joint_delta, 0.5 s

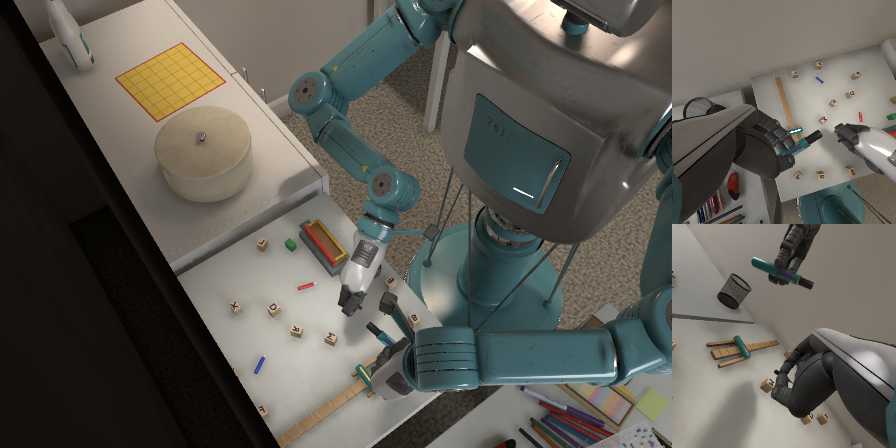R joints 62 24 -74 113 10 -77 63, 528 -15 84, 28 6 -96, 91 29 29, 0, tips 18 39 106, 19 53 108, 7 45 63. L joints 96 28 -79 68 98 -87 57, 560 113 185, -60 -41 -69, -74 -4 67, 8, tips 13 -40 122, 24 -61 126, 7 -64 126. Torso joints 252. Base. Camera 833 294 1020, -36 -41 -84, -73 68 -2

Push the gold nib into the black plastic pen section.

R479431490381619487465500t502512493i503486490m500500500 L500501500501499500501492t502478489i498512496m499515494
